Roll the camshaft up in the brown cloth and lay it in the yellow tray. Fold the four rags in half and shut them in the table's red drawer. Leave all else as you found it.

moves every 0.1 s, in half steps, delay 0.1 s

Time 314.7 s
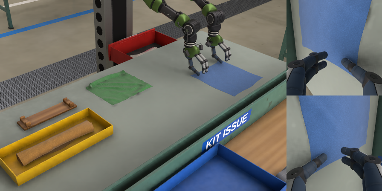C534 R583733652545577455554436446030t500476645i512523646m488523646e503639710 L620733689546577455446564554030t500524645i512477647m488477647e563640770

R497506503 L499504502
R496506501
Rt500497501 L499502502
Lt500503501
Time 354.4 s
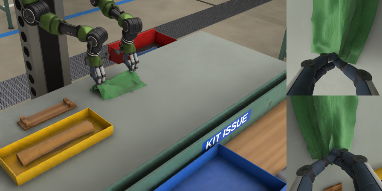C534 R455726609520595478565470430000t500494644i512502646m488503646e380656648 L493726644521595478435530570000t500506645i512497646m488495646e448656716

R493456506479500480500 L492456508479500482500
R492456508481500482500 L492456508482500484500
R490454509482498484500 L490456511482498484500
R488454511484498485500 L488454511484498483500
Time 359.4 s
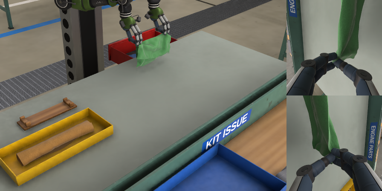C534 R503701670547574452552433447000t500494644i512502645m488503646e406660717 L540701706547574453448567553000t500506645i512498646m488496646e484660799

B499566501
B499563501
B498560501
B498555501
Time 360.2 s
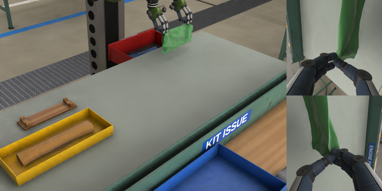C534 R537701707547574452552433447000t500494644i512502645m488503646e440660754 L574701743547574453448567553000t500506645i512498646m488496646e517660836

B500522500
B500515500
B500507500
hold
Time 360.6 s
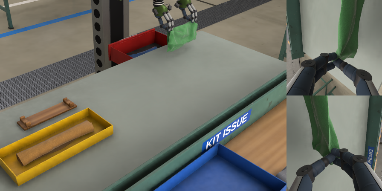C534 R544701714547574452553433447000t500494644i512502645m488503646e447660761 L581701751547574453448567553000t500506645i512498646m488496646e524660843

hold
hold
hold
hold
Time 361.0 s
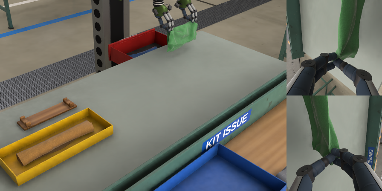C534 R544701714547574453552433447000t500494644i512502645m488503646e447660761 L581700750548574453448567553000t500506645i512498646m488496646e524660843

hold
hold
hold
hold
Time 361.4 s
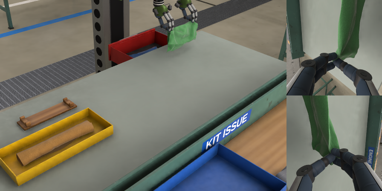C534 R544701714547574453552433447000t500494644i512502645m488503646e447660761 L581701751547574453448567553000t500506645i512498646m488496646e524660843

R468498523 L470498523
R441498548 L443498547
R420500566 L422500564500502500500
R417498569500500500500 L417498569
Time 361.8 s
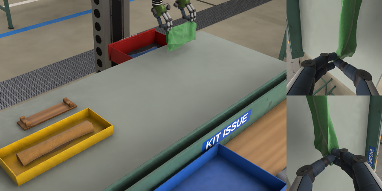C534 R542701716547575453552433447000t500494644i512502645m488503646e443660763 L579701752547575453448567553000t500506645i512498646m488496646e523660847

R422498564 L422498564500502502500
R428500557502502502500 L430500556
R439502550 L441502548
R446502544 L448502544
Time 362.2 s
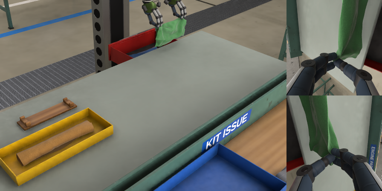C534 R527701728547575453552433447000t500494644i512502645m488503646e428658766 L564700764547575453448566554000t500506645i512498646m488496646e518658861

R455500538 L457502538500502502500
R464502530 L464502532
R471510525503500503500 L473512524503502503500
R478522521508500507500 L478522521508500507500
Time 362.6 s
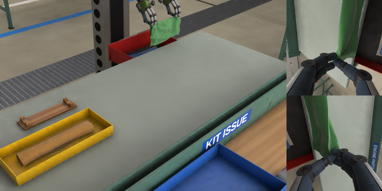C534 R520701735546575453552434446000t500494644i512502645m488503646e418655766 L557701770546575453448566554000t500506645i512498646m488496646e518655870

R483540516510500510500 L483540516510500508500
R488556513510500510500 L486554513510500510500
R492566510510500510500 L492566510510500510500
R493568508510500510500 L495568507510500510500
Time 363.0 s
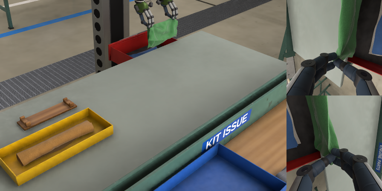C534 R516707738543579456555439443000t500494644i512502645m488503646e417654765 L553706774543579456445561557000t500506644i512498646m488496646e518654871

R497564505510500510500 L497566505510500510500
R498560502510500508500 L498562502508500510500
R500558500510500508500 L500558500508500508500
R500558498508500508500 L500556498508500508500
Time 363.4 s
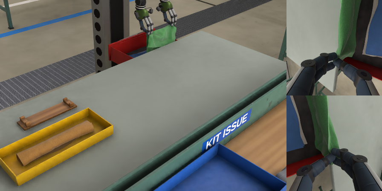C534 R516716739539583460558445440000t500494644i512502645m488503646e420655766 L553716775539583460442555560000t500506644i512498646m488496646e518655868

R502558498508500508500 L502556498510500508500
R502558498508500508500 L502558498510500508500
R503556497510500508500 L505558497508500508500
R503554495510500508500 L505556497508500508500
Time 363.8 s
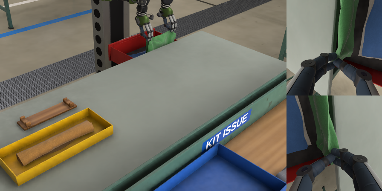C534 R516728738534587465561451437000t500494644i512502645m488503646e425657766 L553727774534587465439549563000t500506644i512497646m488496646e518657864

R503538497 L503538497506500507500
R502520498
hold
L498500500
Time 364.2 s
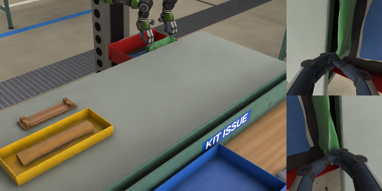C534 R516735738531590469562456435000t500494644i512502645m488503646e429658766 L554735774531590468438544565000t500506644i512497646m488496646e519658859

hold
hold
hold
hold
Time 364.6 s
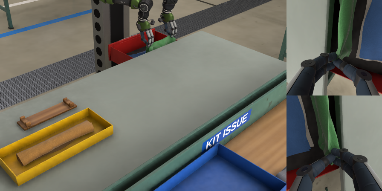C534 R516735738531590469562456435000t500494644i512502645m488503646e429658766 L554735774530590469437544565000t500506644i512497646m488496646e519658859

R500500502
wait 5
R497502505500500502500 L497504507
R494506510501500504500 L496508511502500502500
R491510514503500505500 L493512516503500503500
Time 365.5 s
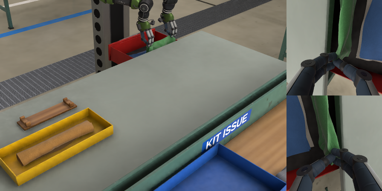C534 R516735738531590469562456435000t500494644i512502645m488503646e429658766 L554735774530590469437544565000t500506644i512497646m488496646e519658859

R489514517503500505500 L489514517505500505500
R485518518 L486518519
R482520520503500503500 L482520520
R478524523 L478524523502500502500
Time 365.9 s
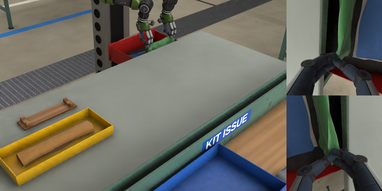C534 R515737740528591470564459435000t500494644i512502645m488503646e429658765 L552737776528591471436541566000t500506644i512497646m488495646e519658860

R475528526502500502500 L475528526
R470534531503500503500 L472534531503500503500
R466538534505500503500 L467538536503500505500
R463540539505500505500 L463540539503500505500
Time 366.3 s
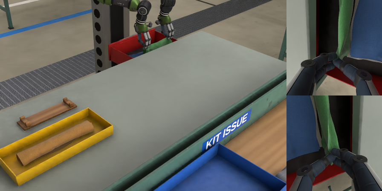C534 R512741744527592471564461434000t500494644i512502645m488503646e427657765 L549741780528592472436540566000t500506644i512497646m488495646e519657862

R463542539505500503500 L464542541505500505500
R465540538505500503500 L465540538
R467538536505500503500 L467538536503500503500
R468534532 L470534531503500503500
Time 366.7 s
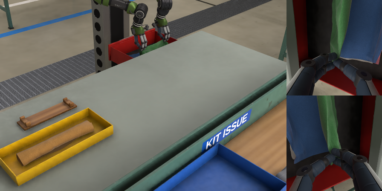C534 R505749751525593474565464433000t500494644i512502645m488503646e424657764 L543749787525593474435536567000t500506644i512497646m488495646e519656866

R471532529503500503500 L472532531503500503500
R473530528 L475530528503500503500
R477528525505500503500 L477528527503502503500
R476526524 L479526525
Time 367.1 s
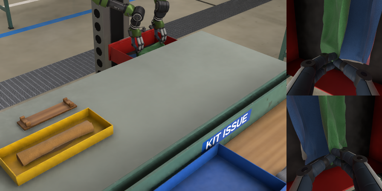C534 R500754756523594475565466432000t500494644i512502646m488503646e423656762 L538754792524594476434534567000t500506644i512497646m488495646e520656868

R478524523 L478524523502500502500
R480522523 L480522521
R480520521 L480520521
R481518518502500502500 L482520520500500502500
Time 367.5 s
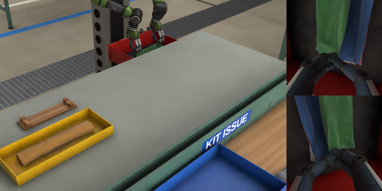C534 R497758759522595477566468432000t500494644i512502646m488503646e422656760 L535758795523595477434533568000t500506644i512497646m488495646e521655869

R481518518 L483518518
R485516518 L485516518
R487514515 L485514516500500502500
R490510510
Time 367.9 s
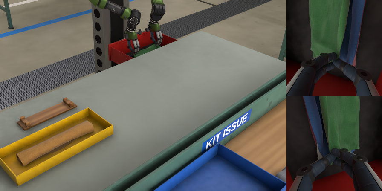C534 R494762763522595477566469432000t500494644i512502646m488503646e422656758 L532762799522595477434532568000t500506644i512497646m488495646e522655870

hold
L498502502
hold
hold
hold
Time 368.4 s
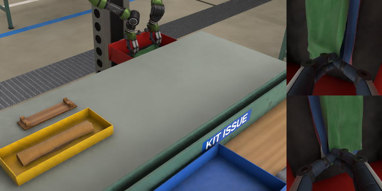C534 R493763764521595478566469432000t500494644i512502646m488503646e422656758 L530763800521595477434531568000t500506644i512497646m488495646e523655871

R503488497 L502488498502500500500
R507476494500498500500 L505476495
R512468489 L508466492
R514466487 L512464491500498500500
R515466486500498500500 L514464489
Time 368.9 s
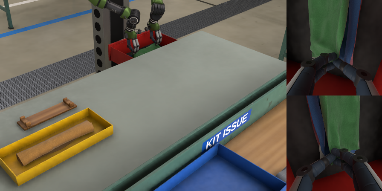C534 R494760763522595478566469432000t500494644i512502646m488503646e421656758 L531760799522595478434531568000t500506644i512497646m488495646e523655871

R519464484 L515464486500498500500
R522464481498496500500 L517464484500498498500
R526464478498496498500 L520464481500496498500
R529464475 L524464478497496497500
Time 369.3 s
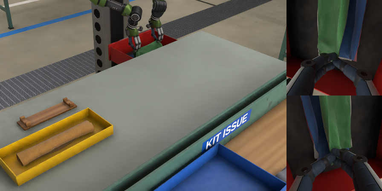C534 R497754761522595478567469433000t500494644i512502646m488503646e420656760 L533754797522595478433531568000t500506644i512497646m488495646e521654872

R531464471497496497500 L527464476497496497500
R532466470 L527466476497496497500
R532470470495496497500 L527470476497496497500
R531474473 L525474476497496497500
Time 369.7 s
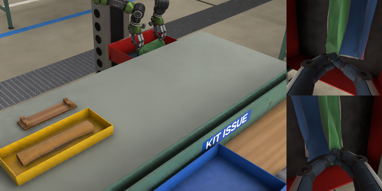C534 R501749757523595478568468434000t500494644i512502645m488503646e421656762 L537749794524595477432533566000t500506644i512497646m488495646e519655871

R527478476 L524478478
R526480478498498498500 L522482481500498498500
R524484478498498498500 L521484483500498498500
R522486481498498498500 L519486484498498498500
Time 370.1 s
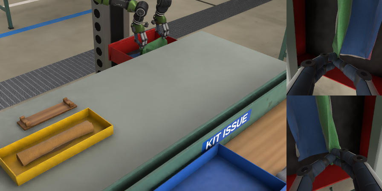C534 R507745752525594477569466436000t500494644i512502645m488503646e424657763 L542745790525594477431534564000t500506644i512497646m488496646e518655869

R519490482498498498500 L517488484498498498500
R514492489 L512492489
hold
hold
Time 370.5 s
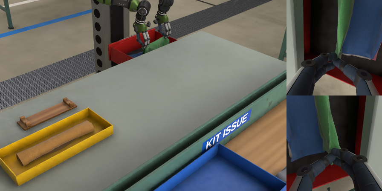C534 R510743749526593476569464437000t500494644i512502645m488503646e427657764 L545743787526593476431535563000t500506644i512497646m488496646e517656867

L500500500
hold
hold
hold
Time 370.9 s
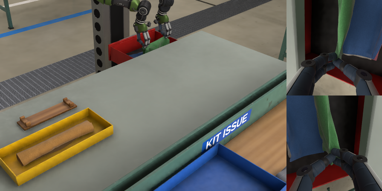C534 R510742748526593476569464437000t500494644i512502645m488503646e427657764 L545742787526593476431536563000t500506644i512497646m488496646e517656867

hold
R498508500 L498508502
R498516502502498502500 L497516505500498500500
R497522505 L495522505502498502500
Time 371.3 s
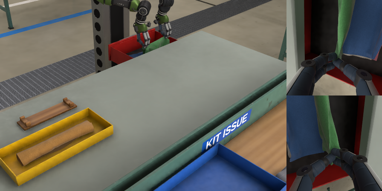C534 R510743749526593476569464437000t500494644i512502645m488503646e427657764 L545743787526593476431536563000t500506644i512497646m488496646e517656867

R495526507502498502500 L492524508
R492530510502498502500 L488528511502498502500
R488532513502498502500 L485532516500498502500
R483532516502498502500 L481534518500498502500
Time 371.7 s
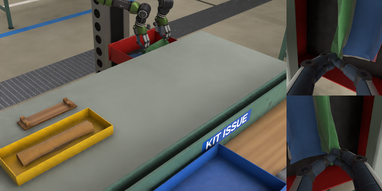C534 R509748750525594477571466438000t500494644i512502645m488503646e428658764 L544747789526594478430534563000t500506644i512497646m488496646e518656866

R480532519502498502500 L478534521503498503500
R478532519 L478532521
R478530519502500502500 L478530521
R478528519 L478528521500500502500
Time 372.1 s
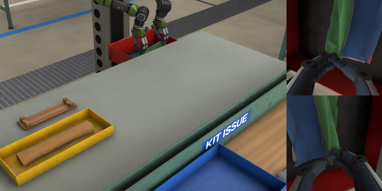C534 R506753753525595479571467438000t500494644i512502645m488503646e428658763 L541753792525595479429533562000t500506644i512497646m488496646e519656867

R478526521502500502500 L478526521500500502500
R478524521 L478524521
R480522519502500502500 L480522519502500502500
R479520517 L481518516
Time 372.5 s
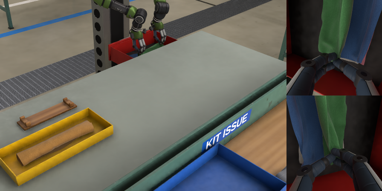C534 R503757756524595480572468438000t500494644i512502645m488503646e427657762 L537758795524595479429532562000t500506644i512497646m488496646e520656868

R481518516 L481516516
R483516516 L483516516
R483514516 L483516516
R485514514 L485514514
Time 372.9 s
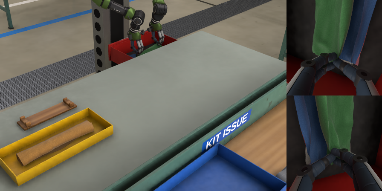C534 R500761759523595480572469437000t500494644i512502645m488503646e426657761 L534760798524595480428531563000t500506644i512497646m488496646e521655869

R485512514 L486512513
R486510513 L486510513
R488508511 L488508511
R492506508 L492506508
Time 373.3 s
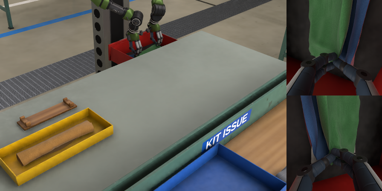C534 R498763761523595480572469437000t500494644i512502645m488503646e425657760 L532763800524595480428531563000t500506644i512497646m488496646e522655870

hold
hold
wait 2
R498500502t500526483i500481489m500480488 L497498503t500474483i500520488m500520489
R495498503498500500500t500509493i500497496m500496495 L495498505t500491493i500504495m500505495
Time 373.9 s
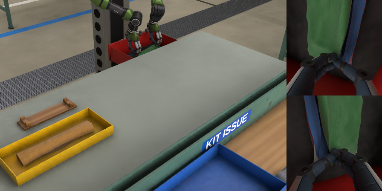C534 R497763762523595480572469437000t500494644i512502645m488503646e425657760 L531763801524595480428531563000t500506644i512497646m488496646e523655871

R493498506t500489500i500515500m500514500 L493498506498502500500t500511500i500486500m500487500
R493498506t500481502i500519501m500519501 L493500506t500519502i500481501m500481501
R493500506500502500500t500478503i500522502m500521502 L495500505t500522503i500479502m500480502
R493498506t500488501i500513501m500512501 L495498503t500512501i500488501m500489501
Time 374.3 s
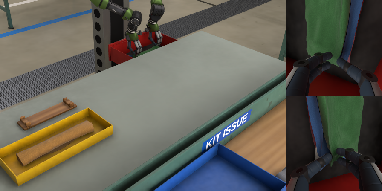C534 R496763762523595479572469438017t500482645i512516646m488516646e424657759 L530763802523595479429531563018t500518645i512484646m488483646e523655872

R493494506t500496500i500505500m500505500 L497492503500502502500t500504500i500495500
R495486505500502502500i500501500 L497486503
R495478505 L498478502503502503500m500501500
R497470505502502502500 L498470502
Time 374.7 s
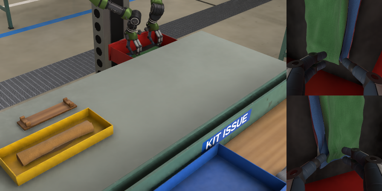C534 R495762763523595479571469437033t500474645i512524646m488524646e423656758 L529762802522595479429531564033t500526645i512476646m488475646e523654873

R497466503500502500500 L500464500500502500500
R500462500498504498500 L502462498497504497500
R502458498495506497500 L505458493495506495500
R503452493495506495500 L508454488495506495500
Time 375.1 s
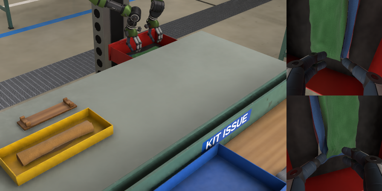C534 R494756763522595479570469436033t500474645i512524646m488524646e420655758 L530756802522595479430531565033t500526645i512476646m488476646e523653875

R504448491494506493500 L511448485495506495500
R504444489494506493500 L514444481495506495500
R507440486495506495500 L518440478494506493500
R509440486495506495500 L517440476
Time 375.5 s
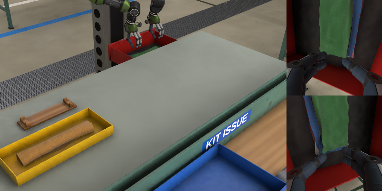C534 R495747762525594475567465434033t500474645i512524646m488524646e416654757 L532747799524594475433535566033t500526645i512476646m488476646e522652879

R508454488 L513454483497504495500
L508474490
hold
hold
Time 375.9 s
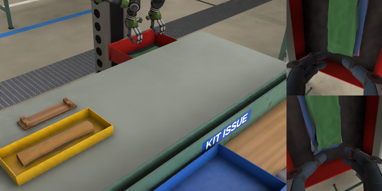C534 R496740760526593473564463433033t500474645i512524646m488524646e413653758 L534740797526593473436537567033t500526645i512476646m488476646e522651880

hold
hold
B494497500
B483492500
B470485500
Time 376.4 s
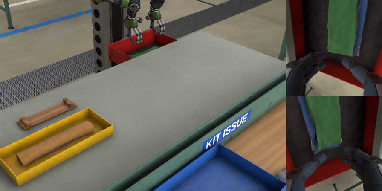C534 R496741760525593473565463433033t500474645i512524646m488524646e412653758 L533741797526593473436537567033t500526645i512476646m488476646e521651880

B460479500
B451474500
B446471501
B443470501
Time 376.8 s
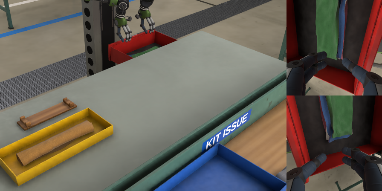C534 R479740765525593473565463433033t500474645i512524646m488524646e395652763 L517741802526593473436537567033t500526645i512476646m488476646e505651885

B444471500
B447473500
B454475500
B462480501
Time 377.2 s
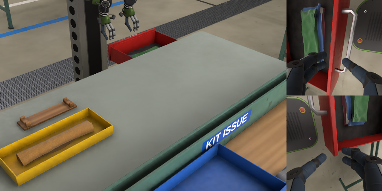C534 R450740774526593473565462434033t500474645i512524646m488524646e370653770 L488740810526593473436538567033t500526645i512476646m488476646e479651892

B472486500
B484492500
hold
hold
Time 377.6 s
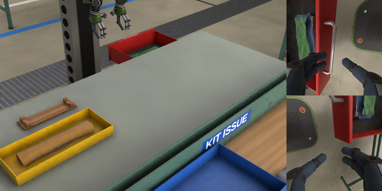C534 R439740777526593473564462434033t500474645i512524646m488524646e356653774 L476740813527592473436538567033t500526645i512476646m488476646e465651896

hold
hold
hold
hold
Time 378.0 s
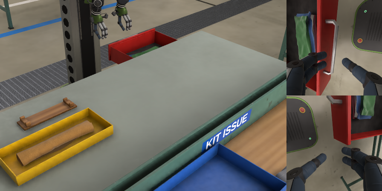C534 R441741776525593473565463433033t500474645i512524646m488524646e356653774 L478741813526593473436537567033t500526645i512476646m488476646e465651896

hold
hold
hold
L501510504492500491500t500497500i500503500m500503500
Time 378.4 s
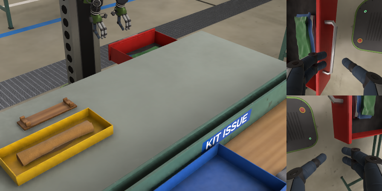C534 R440740777526593473565462434033t500474645i512524646m488524646e356653774 L477740813526593473436538567033t500526645i512476646m488476646e465651896

L500518508482500481500t500496500i500505500m500504500
L499524513474500475500t500496500m500504500
L499524513471500471500t500496500i500505500m500504500
L501522512469502472500t500496500i500505500m500504500
